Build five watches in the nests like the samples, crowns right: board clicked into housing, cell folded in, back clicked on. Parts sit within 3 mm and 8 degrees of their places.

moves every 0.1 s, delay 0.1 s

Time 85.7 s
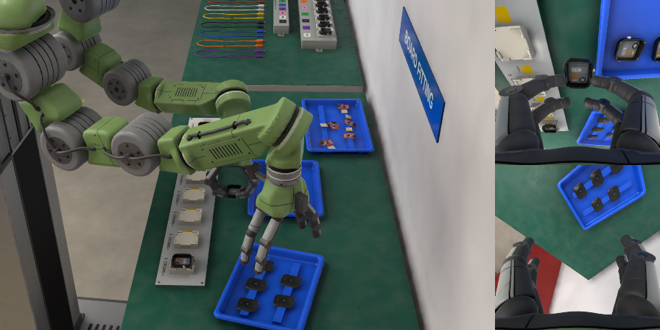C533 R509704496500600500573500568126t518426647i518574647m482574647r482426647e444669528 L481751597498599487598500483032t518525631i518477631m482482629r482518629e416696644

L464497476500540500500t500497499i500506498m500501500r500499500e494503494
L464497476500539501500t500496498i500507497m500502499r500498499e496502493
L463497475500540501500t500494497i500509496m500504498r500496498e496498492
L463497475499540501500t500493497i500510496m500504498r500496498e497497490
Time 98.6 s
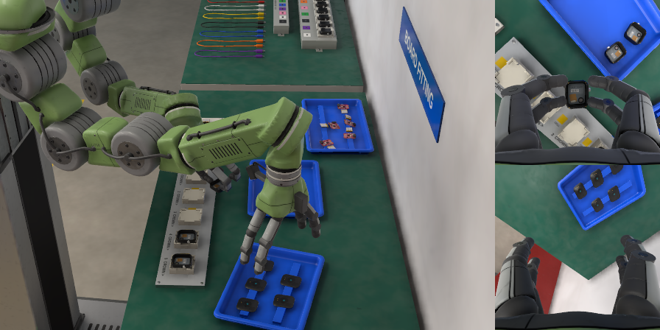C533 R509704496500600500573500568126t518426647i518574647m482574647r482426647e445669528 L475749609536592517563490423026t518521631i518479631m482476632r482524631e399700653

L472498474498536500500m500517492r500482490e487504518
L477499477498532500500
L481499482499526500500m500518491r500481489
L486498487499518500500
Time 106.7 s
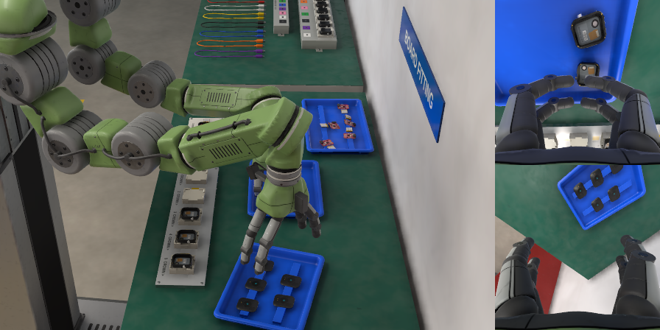C533 R509704496500600500573500568126t518426647i518574647m482574647r482426647e444669528 L504758612500600500492500400012t518516630i518488629m482488629r482512629e432695641

L500511500500501501500i500497501
L500513501
L499513501
L499511501
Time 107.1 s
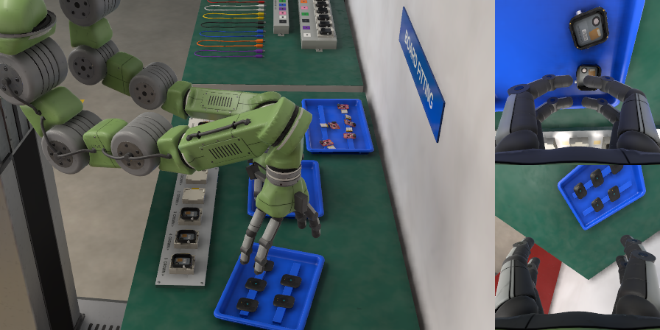C533 R509704496500600500573500568126t518426647i518574647m482574647r482426647e444669528 L505762612499600500491500400013t518515631i518485630m482486630r482515630e433697640

L499508501
L499504501
hold
hold
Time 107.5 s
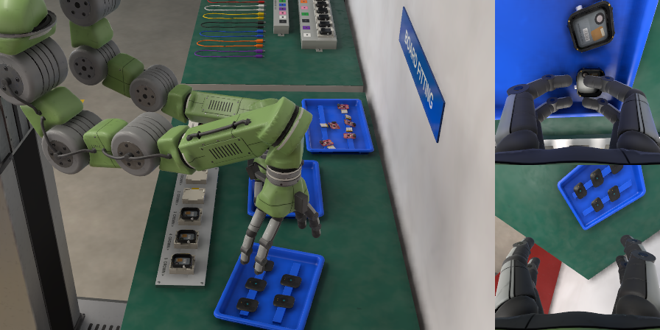C533 R509704496500600500573500568126t518426647i518574647m482574647r482426647e444669528 L505766612499600500491500400014t518515631i518485630m482485630r482515630e433698640

Lt500494500i500505500m500505500r500496500
hold
Lr500496500
Lt500496500i500505500m500505500r500495500
Lt500497500i500505500m500505500
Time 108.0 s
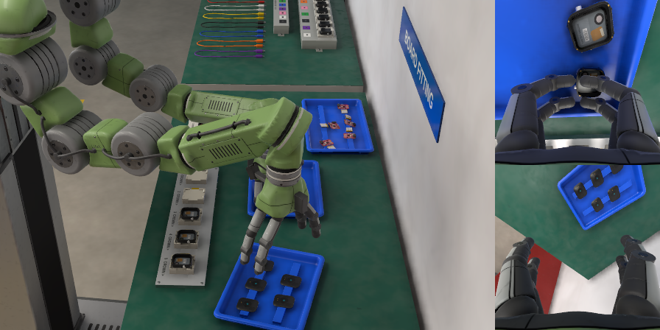C533 R509704496500600500573500568126t518426647i518574647m482574647r482426647e444669528 L505766612500600500491500400004t518509630i518489630m482489630r482512630e433698640

Lt500497500i500505500m500505500r500495500
Lt500501500i500499500m500504500r500495500
Lt500500499i500502499m500501499r500499499
Lt500498498i500505497m500504497r500497497
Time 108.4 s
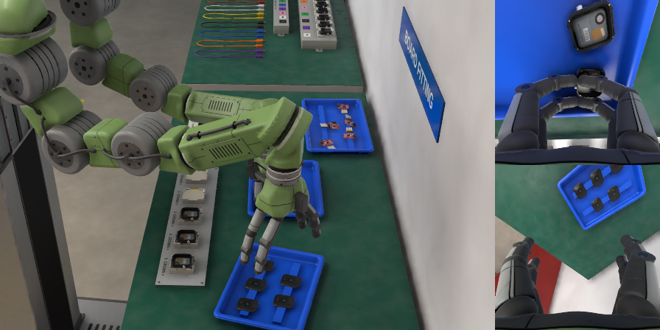C533 R509704496500600500573500568126t518426647i518574647m482574647r482426647e444669528 L505766612500600500491500400001t518508631i518492631m482494631r482507631e433698640

Lt500495497i500508495m500507495r500494495
L499496501t500495497i500508495m500507495r500493496
L499489501t500495497m500507496
L499482501i500507496
L499477501
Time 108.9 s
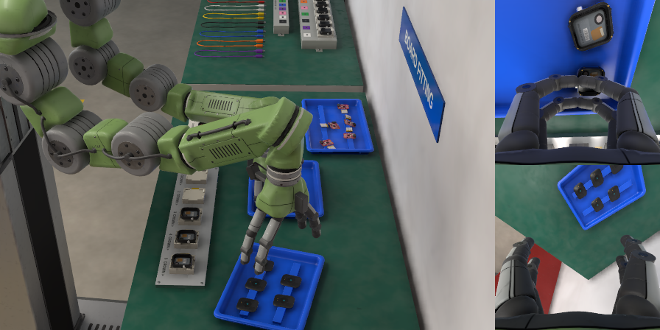C533 R509704496500600500573500568126t518426647i518574647m482574647r482426647e444669528 L505764612500600500491500400000t518507630i518493630m482495629r482507629e433697640

L499478501t500495497
L499484501
L499491501
hold
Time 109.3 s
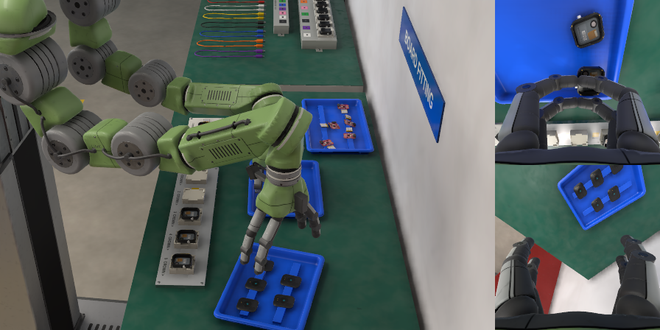C533 R509704496500600500573500568126t518426647i518574647m482574647r482426647e444669528 L504755612500600500491500400000t518507630i518493630m482495630r482507629e433694641

hold
hold
L498494501500497500500
L497490500499494500500
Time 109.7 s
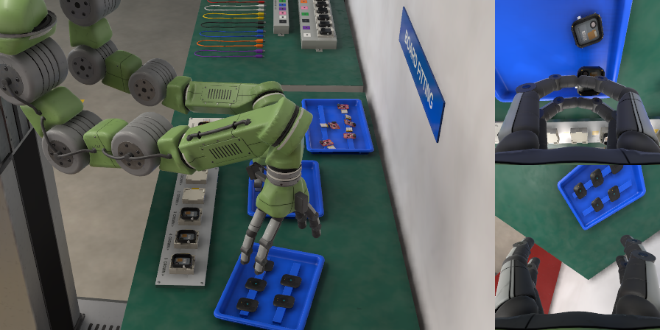C533 R509704496500600500573500568126t518426647i518574647m482574647r482426647e444669528 L504754612499600500491500400000t518507630i518493630m482495630r482507629e433694641

L494492500499487500500
L490496501499479500500
L487498500499471500500
L484499500499464500500
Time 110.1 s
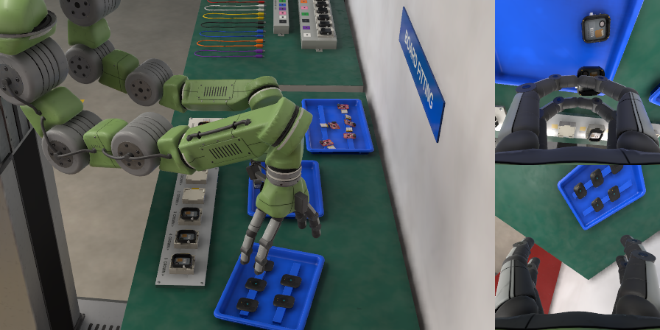C533 R509704496500600500573500568126t518426647i518574647m482574647r482426647e444669528 L502751612500600499516499401000t518507630i518493630m482495630r482507629e431694641

L483499500499461500500
L482499500499459500500
L482499500499459500500
L482499500499459500500
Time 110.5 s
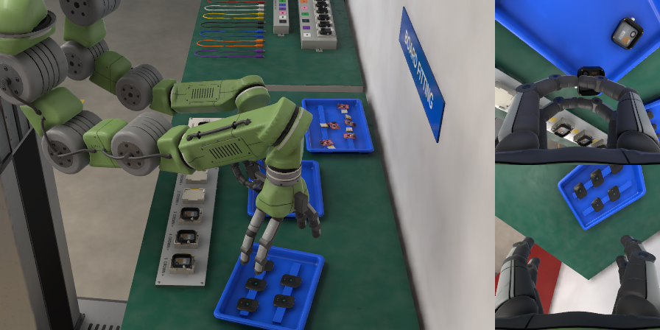C533 R509704496500600500573500568126t518426647i518574647m482574647r482426647e444669528 L494751611502600498569497428000t518507630i518493630m482495630r482507629e424699643

L482499500499459500500e486505504
L483499500500459499500
L483499500500459499500
L482499500500459499500
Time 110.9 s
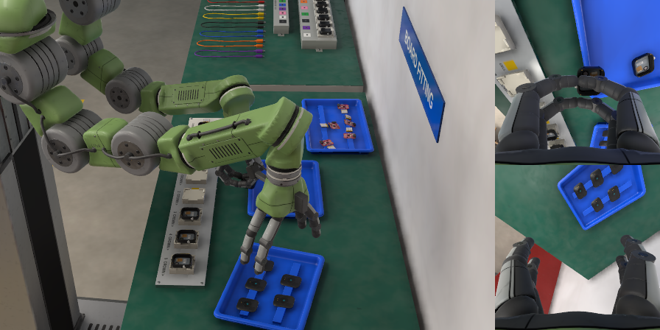C533 R509704496500600500573500568126t518426647i518574647m482574647r482426647e444669528 L487751610505600499598495482000t518507630i518493630m482495630r482507629e417702645

L482499500500458499500
L482499499500458500500
L483499499500459499500
L483499500500459499500
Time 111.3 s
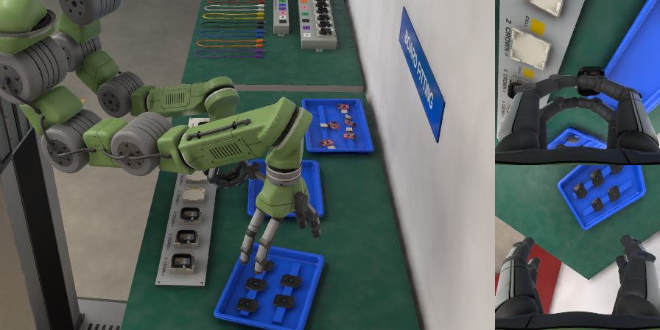C533 R509704496500600500573500568126t518426647i518574647m482574647r482426647e444669528 L480750610506600502590494544000t518507630i518493630m482495630r482507629e411706647

L483499500500459500500
L483499499501460500500
L484499499501462500500
L485499500501465500500
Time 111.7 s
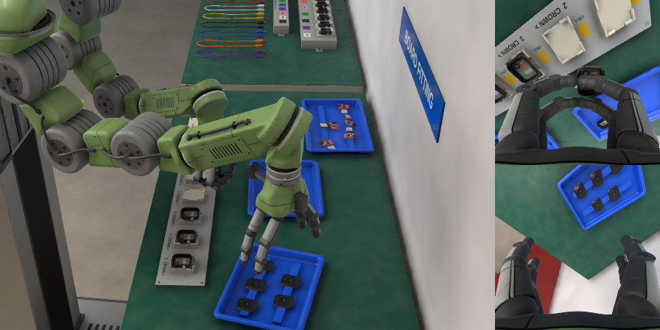C533 R509704496500600500573500568126t518426647i518574647m482574647r482426647e444669528 L472750609505600507548492587000t518507630i518493630m482495630r482507629e408708647

L487499500501471500500e497497501
L490499500501477500500
L493499501500485500500
L496500501500491500500
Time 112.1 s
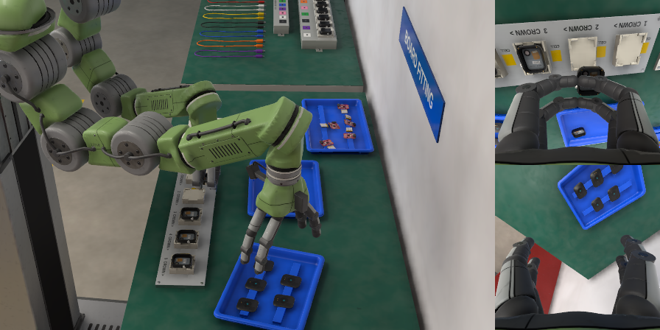C533 R509704496500600500573500568126t518426647i518574647m482574647r482426647e444669528 L467750609502600509509490599000t518507630i518493630m482495630r482507629e406708648

L498500501
hold
hold
hold
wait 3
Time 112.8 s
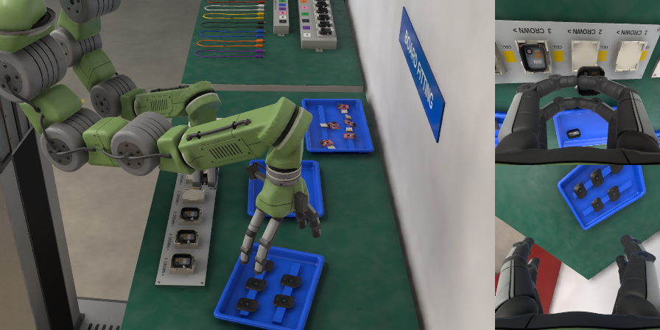C533 R509704496500600500573500568126t518426647i518574647m482574647r482426647e444669528 L467750609501600510504490599000t518507630i518493630m482495630r482507629e406708648

L495504501500499500500
L491509501
L487513501499499500500
L486516501499499500500
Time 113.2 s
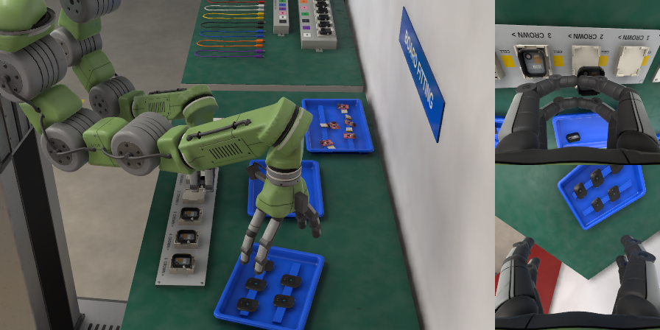C533 R509704496500600500573500568126t518426647i518574647m482574647r482426647e444669528 L464752609501600510503490599000t518507630i518493630m482495630r482507629e405710649

L489515502
L494512501
L498509500
L499507501
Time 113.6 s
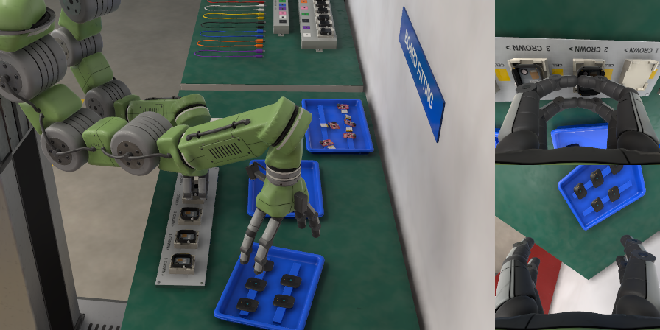C533 R509704497500600500573500568126t518426647i518574647m482574647r482426647e444669528 L461759609501600509502491600000t518507630i518493630m482495630r482507629e402714651

L499504501
hold
hold
hold
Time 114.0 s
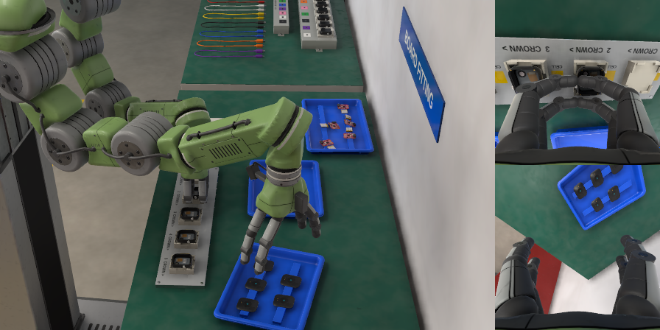C533 R509704496500600500573500568126t518426647i518574647m482574647r482426647e444669528 L461760609501600509502491600000t518507630i518493630m482495630r482507629e401715651

Lt500497498i500504498m500504498r500496498
Lt500500499i500501500m500501500r500499500
Lt500501500i500499500m500499500r500501500
Lt500502500i500498500m500498500r500502500
Lt500503500i500496500m500496499r500503499
Lt500509500i500491500m500490500r500509500
Lt500509501i500491501m500490501r500509501
Lm500492501
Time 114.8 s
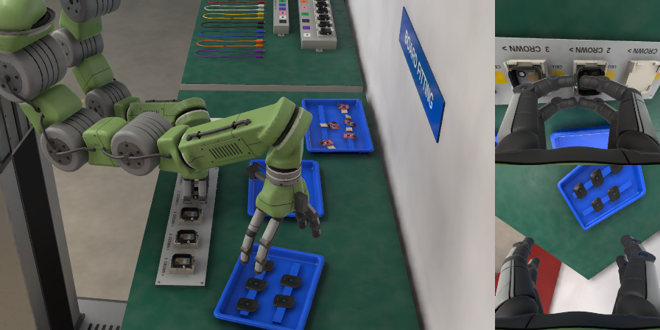C533 R509704496500600500573500568126t518426647i518574647m482574647r482426647e444669528 L461760609501600509502491600005t518511630i518490630m482490630r482511629e401715651

hold
Lt500501500i500498500
hold
hold
L499496501
